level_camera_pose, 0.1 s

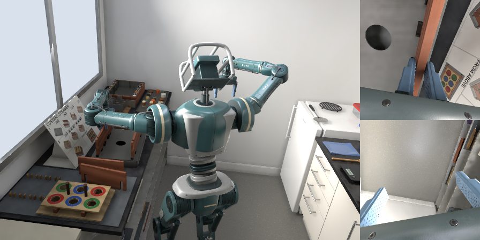R 312 670 1741, 0 100 0, -94 0 -33, 110. L -399 882 1639, 0 100 0, -100 0 4, 16. Base. Camera 1838, 3 44 90, 100 -6 0
R578667685500600500406500467110 L400720660500600500400500504016 B500500500

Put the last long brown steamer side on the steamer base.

L400718660500600500400500504034
